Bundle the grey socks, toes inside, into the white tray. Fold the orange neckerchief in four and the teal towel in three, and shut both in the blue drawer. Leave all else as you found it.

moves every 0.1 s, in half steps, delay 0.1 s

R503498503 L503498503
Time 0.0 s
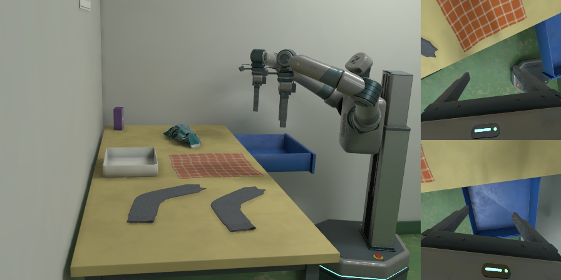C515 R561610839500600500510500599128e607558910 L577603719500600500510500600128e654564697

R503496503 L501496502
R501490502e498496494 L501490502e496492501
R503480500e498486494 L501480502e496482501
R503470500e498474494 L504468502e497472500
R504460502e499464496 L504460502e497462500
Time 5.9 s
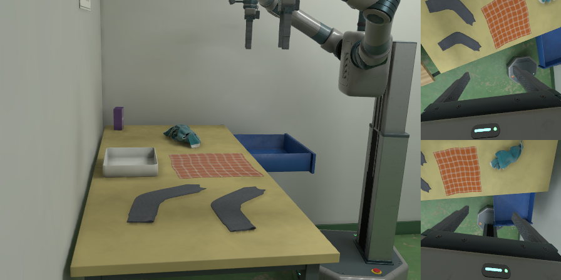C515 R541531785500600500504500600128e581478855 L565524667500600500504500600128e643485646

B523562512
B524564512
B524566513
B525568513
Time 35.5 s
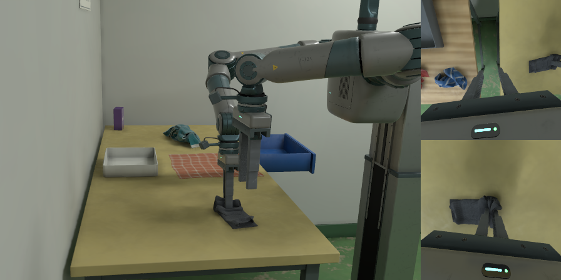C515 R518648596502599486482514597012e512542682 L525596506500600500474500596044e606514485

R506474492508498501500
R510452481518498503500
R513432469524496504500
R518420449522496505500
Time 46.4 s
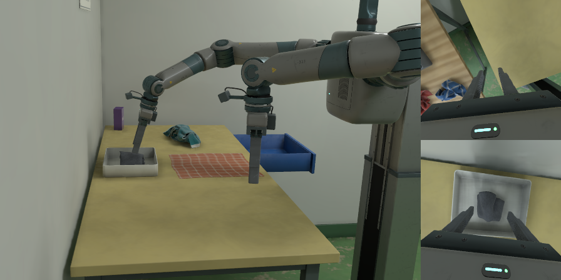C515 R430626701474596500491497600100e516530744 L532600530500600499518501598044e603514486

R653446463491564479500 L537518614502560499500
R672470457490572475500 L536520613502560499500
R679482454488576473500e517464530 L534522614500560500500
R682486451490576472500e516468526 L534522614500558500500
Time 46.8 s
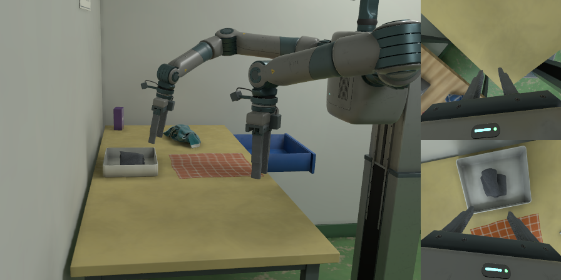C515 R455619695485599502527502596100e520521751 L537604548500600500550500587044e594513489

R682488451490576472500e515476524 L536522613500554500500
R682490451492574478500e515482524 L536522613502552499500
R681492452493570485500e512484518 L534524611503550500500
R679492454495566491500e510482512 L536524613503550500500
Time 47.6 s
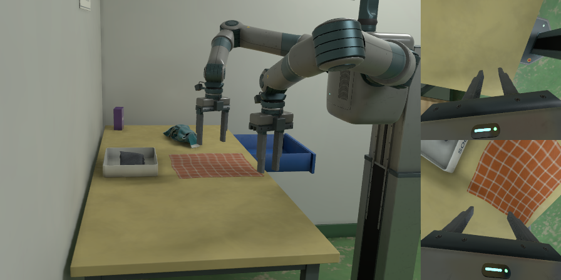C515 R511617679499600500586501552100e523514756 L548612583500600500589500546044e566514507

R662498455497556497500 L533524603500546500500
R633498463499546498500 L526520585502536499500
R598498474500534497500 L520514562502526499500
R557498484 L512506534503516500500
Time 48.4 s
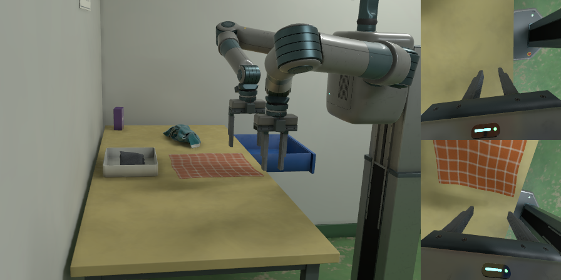C515 R536616672500600500597500523100e519515748 L553616600500600500597500522044e552517521

hold
B500498500
B499491500
B497480500
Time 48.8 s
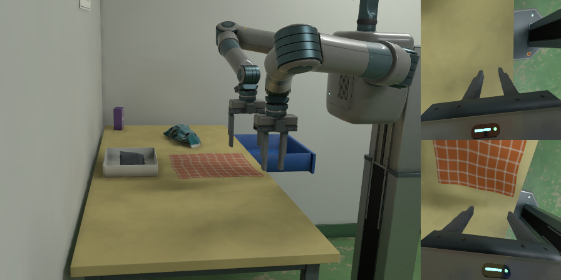C515 R536616673500600500597500523100e519515750 L552616600500600500597500523044e552517523

B495469500
B494459500
B492450499
B491442499
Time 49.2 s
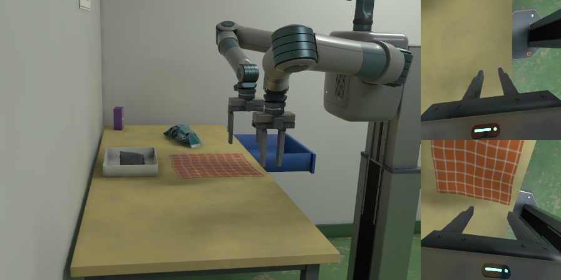C515 R536616689500600500597500523100e519515766 L552616617500600500597500522044e551517539

L501498502 B490437499
B490433500
B490431500
B490429500
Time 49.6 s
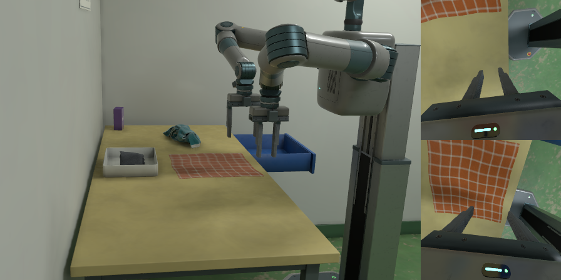C515 R535616717500600500597500523100e519515793 L552616644500600500597500522044e551517566

B489430499
B489432499
B490437499
B492443499
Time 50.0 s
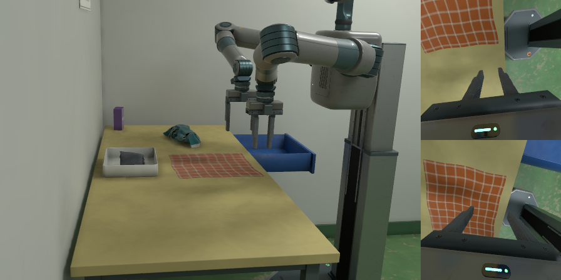C515 R535616746500600500597500523100e519515821 L551616673500600500597500522044e550517594

B493450499
B494458500
B495468500
B496478500
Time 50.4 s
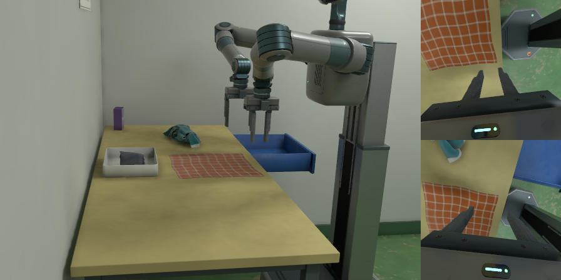C515 R535617764500600500597500523100e518515839 L551616691500600500598500522044e550517612

B498489500
R503498495
hold
hold
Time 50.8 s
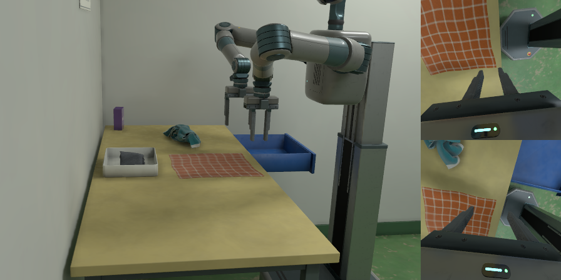C515 R535616766500600500597500523100e518515842 L551616694500600500598500522044e550517615

hold
hold
hold
hold
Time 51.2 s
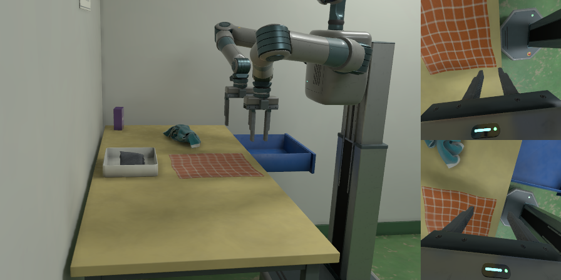C515 R535616766500600500597500523100e518516842 L551616694500600500598500522044e550517615

hold
R503514497500500500460 L503516497
R506536498500500500460 L504536499
R512574495500502500460 L509576498
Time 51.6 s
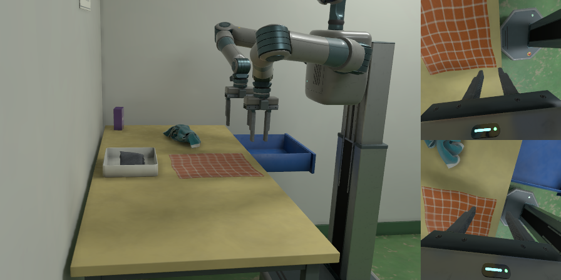C515 R535618766500600500597500523060e518517842 L551618694500600500598500522044e550519615

R513606494500502500484e483586476 L510608497500502500500
R516628492500504500500 L510630497
R515632493e487602472 L512634495
R513616494e494594477 L510618497
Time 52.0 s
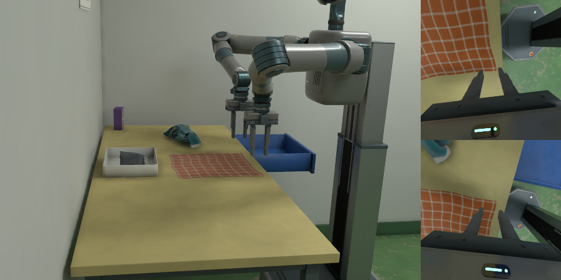C515 R537637765501600500598499521044e515532838 L552637693501600500598499521044e548534616

R512596498e498574481 L510596500
R507568499 L506568501
R506546501 L504546502
L503524500
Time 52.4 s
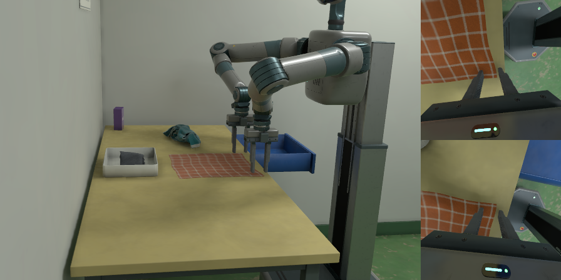C515 R538650765501600500598499521044e515542835 L553650693500600500598500521044e548545618

R502510499
L502504499
hold
hold
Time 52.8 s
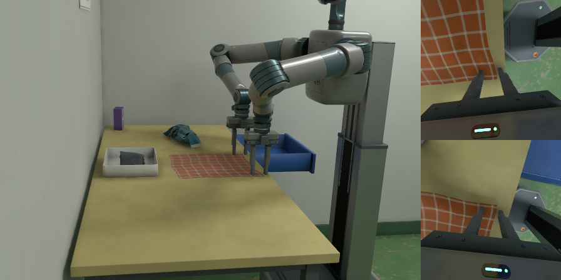C515 R538651765500600500598500521044e515543835 L553651693500600500598500521044e548545618

R500502500500500500460 L500504500500500500460
R500502500500500500460 L499502498500500500460
R500502500500500500490 L500502500502500499490
R500502500500500500495 L499502498502500499495
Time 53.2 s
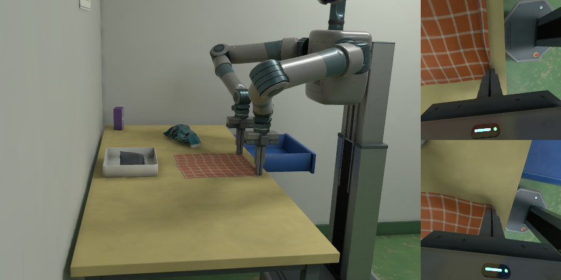C515 R538651765499600500598501521010e515543835 L553651693500600500598500521016e548545618

hold
R500502500 L499502498500500500500
hold
hold
hold
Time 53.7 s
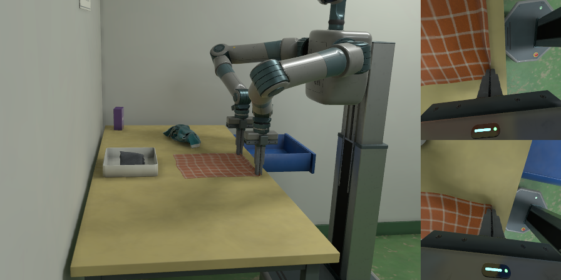C515 R537651764499600500598501521002e515543835 L553651693500600500598500521002e548545618

hold
R492486499 L493486498
R482468497 L483468496
R464434494499500498500 L465434492
R451406491500500497500 L451406491
R433392488 L431390489500500497500
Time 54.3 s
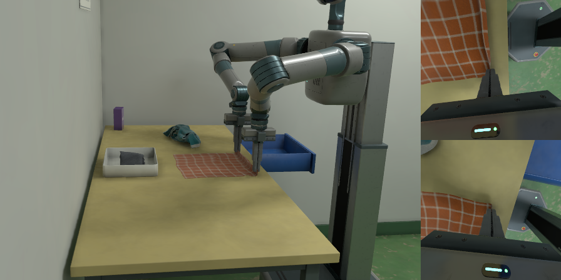C515 R533643764500600500598500521002e515536837 L548643692500600500598500521002e549538616

R418390485502500496500e500402497 L416388486501500494500
R400402482502500490500 L398400483501500492500
R387414479503500487500 L387414479501500486500e501430504
R376440478503500485500 L376438478503500485500e491454518
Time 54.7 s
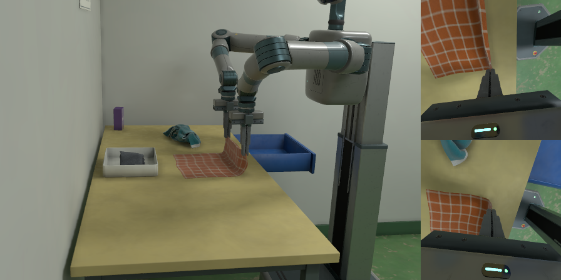C515 R520629762503600501598497521002e515525837 L535629690503600501598497521002e550527614

R369464476502500483500 L369464479503500482500
R366498475502500483500 L366496478503500485500
R369526476503500485500 L367524477503500485500
R374550476503500485500 L373550478503500485500
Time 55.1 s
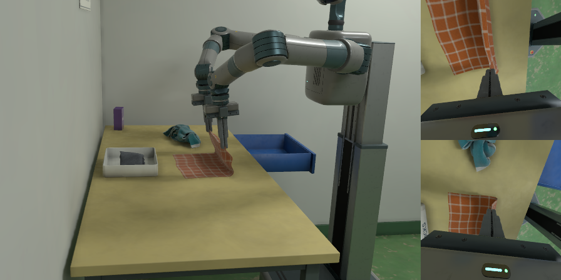C515 R496624757515599502597485520002e513523829 L511624686514599502597486521002e546523620

R381566478503500487500e482552437 L381568478503500487500e453574572
R400576482502500490500e481576407 L398576483501500492500e457574574
R416580486 L416578486e465572568
R434580489 L434578489e473570561
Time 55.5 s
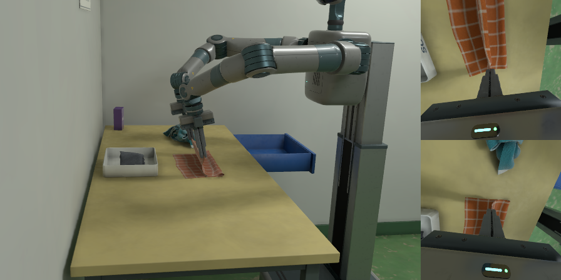C515 R479635754522597503595478520002e509534816 L493635683521598504595478521002e539534630

R447578492 L447578489e477566557
R462564495 L462566492
R475548498 L475548495
R486528499 L487528497
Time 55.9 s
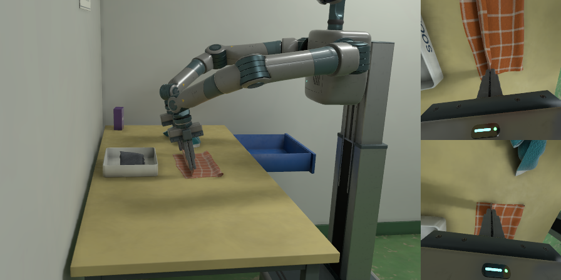C515 R471646753522598503595478520002e509543807 L486646681521598504595479521002e537543637

L496512498500500500500
hold
hold
hold
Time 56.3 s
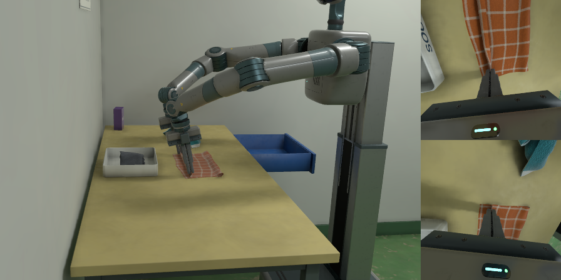C515 R470648753521598504596479520002e509545806 L485648681521598504595479521002e537544638

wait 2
R503498500500500500532 L501498502500500500532
R496496498 L494496499
R487488497500500503500 L487490497501500502500
R474462493499500508500 L474466493501500507500
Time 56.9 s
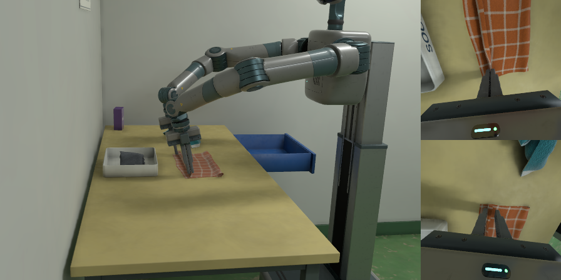C515 R469648752521598504596479520034e509545806 L484648681521598504595479521002e536545639

R467434494498496517500 L467438485499502514500
R476426496495476519500 L484408461498516520500
R498436501492450519500 L510394437499532521500e535420417
R517458504491428515500 L540394410500546518500
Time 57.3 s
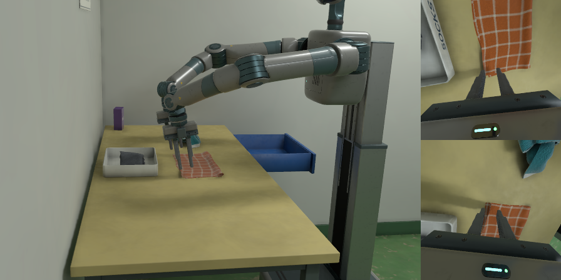C515 R465639752513599503596487526034e508537809 L480638678514599503598486517034e539536632

R526472507492416512500 L559400395501556517500
R532484507492410512500 L571408388501560514500e589434375
R534490511492408509500 L574412385500564513500e598442380
R539494512492406509500 L575414384500562510500e603448389
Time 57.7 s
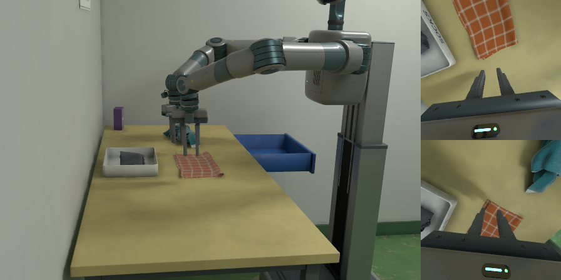C515 R468635752504600502575495566034e509533817 L488622661504600500599496487034e552524611

R541498515494408505500 L577416383501560507500e607458400
R543500514495408504500 L579416381500558503500e611460409
R544502513498408501500 L579418381500556500500
R543504514500408500500e505500522 L577422383499554498500e572484449
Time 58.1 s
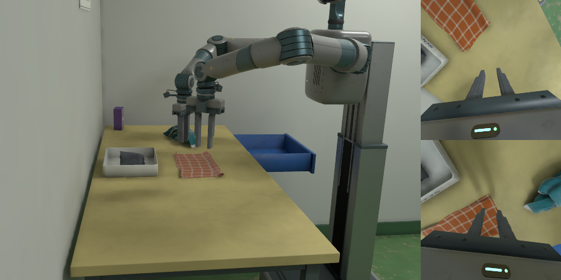C515 R475635755500600500532500595034e511532824 L500609642499600500589501455034e571517595

R543504514500414500500e504498517 L572428389500550497500e600484439
R534506513500430500500e503496513 L560442409500542500500
R526506510500448500500e503500510 L546458434500530500500
R517502504 L528474464500518500500
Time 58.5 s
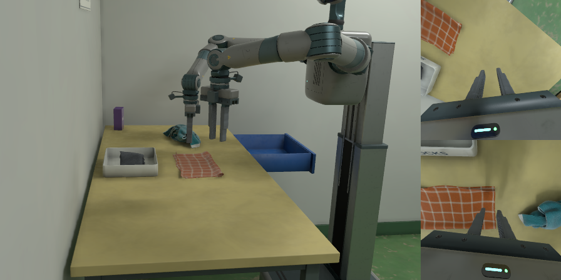C515 R481636756499600500487500599034e512531827 L511599625499600500574501433034e587515585

R508500504
hold
R503500503500498500500
hold
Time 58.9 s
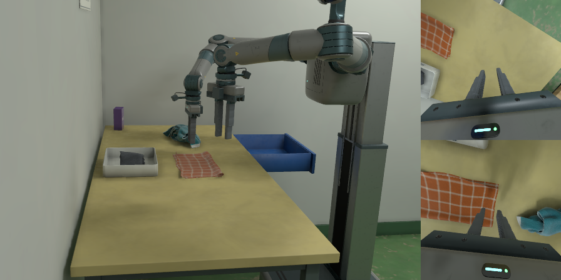C515 R482636757500600500479500598034e512531828 L513596622500600500570501429034e589514584

hold
hold
hold
R501516502500504500510
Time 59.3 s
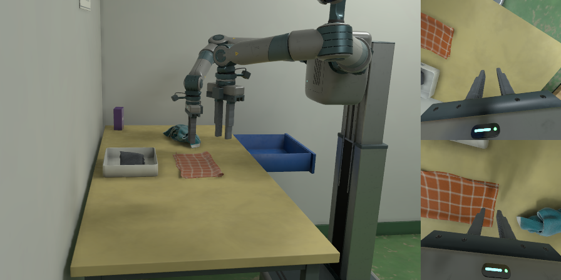C515 R482636757499600500478500598034e512531828 L513596622500600500570500429034e589514584

R501538502499506498500
R504564502500508497500
R504576502499508498500
R504570502500506500500
